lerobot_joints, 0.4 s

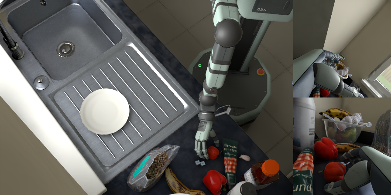R joints 112 -6 -4 94 -1 50 52, 657 -172 943, 57 45 -68, 78 -55 29, 64, tips 13 2 105, 18 78 106, 3 79 105, -10 76 102. L joints 132 41 25 119 -46 22 11, 537 55 1241, 15 -98 10, -99 -16 -5, 81, tips 13 10 103, 18 -89 104, 3 -89 105, -11 -90 102. Torso joints 781. Camera 1086 -357 2399, -39 -6 -92, -12 99 -1
{"right_j1.pos": 112.3, "right_j2.pos": -5.5, "right_j3.pos": -4.4, "right_j4.pos": 94.1, "right_j5.pos": -1.1, "right_j6.pos": 49.9, "right_j7.pos": 51.9, "right_grip.pos": 79, "right_thumb_x.pos": 12.8, "right_thumb_y.pos": 2.3, "right_thumb_z.pos": 105.0, "right_index_x.pos": 17.6, "right_index_y.pos": 77.7, "right_index_z.pos": 105.7, "right_middle_x.pos": 3.4, "right_middle_y.pos": 79.4, "right_middle_z.pos": 105.2, "right_ring_x.pos": -10.3, "right_ring_y.pos": 76.1, "right_ring_z.pos": 102.1, "left_j1.pos": 132.2, "left_j2.pos": 41.1, "left_j3.pos": 25.0, "left_j4.pos": 119.5, "left_j5.pos": -45.6, "left_j6.pos": 21.8, "left_j7.pos": 11.2, "left_grip.pos": 100, "left_thumb_x.pos": 12.6, "left_thumb_y.pos": 10.3, "left_thumb_z.pos": 103.3, "left_index_x.pos": 17.8, "left_index_y.pos": -89.0, "left_index_z.pos": 104.3, "left_middle_x.pos": 3.3, "left_middle_y.pos": -89.5, "left_middle_z.pos": 105.3, "left_ring_x.pos": -10.6, "left_ring_y.pos": -90.1, "left_ring_z.pos": 102.1, "t1.pos": 780.5}

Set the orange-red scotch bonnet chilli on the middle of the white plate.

{"right_j1.pos": 111.6, "right_j2.pos": -5.5, "right_j3.pos": -4.0, "right_j4.pos": 93.1, "right_j5.pos": -0.6, "right_j6.pos": 49.7, "right_j7.pos": 52.0, "right_grip.pos": 53, "right_thumb_x.pos": 12.9, "right_thumb_y.pos": 13.0, "right_thumb_z.pos": 104.6, "right_index_x.pos": 17.5, "right_index_y.pos": 66.1, "right_index_z.pos": 105.6, "right_middle_x.pos": 3.5, "right_middle_y.pos": 65.0, "right_middle_z.pos": 105.2, "right_ring_x.pos": -10.3, "right_ring_y.pos": 64.1, "right_ring_z.pos": 102.1, "left_j1.pos": 132.2, "left_j2.pos": 41.1, "left_j3.pos": 25.0, "left_j4.pos": 119.5, "left_j5.pos": -45.6, "left_j6.pos": 21.7, "left_j7.pos": 11.2, "left_grip.pos": 100, "left_thumb_x.pos": 12.6, "left_thumb_y.pos": 10.3, "left_thumb_z.pos": 103.3, "left_index_x.pos": 17.8, "left_index_y.pos": -89.0, "left_index_z.pos": 104.3, "left_middle_x.pos": 3.3, "left_middle_y.pos": -89.5, "left_middle_z.pos": 105.3, "left_ring_x.pos": -10.6, "left_ring_y.pos": -90.1, "left_ring_z.pos": 102.1, "t1.pos": 780.5}
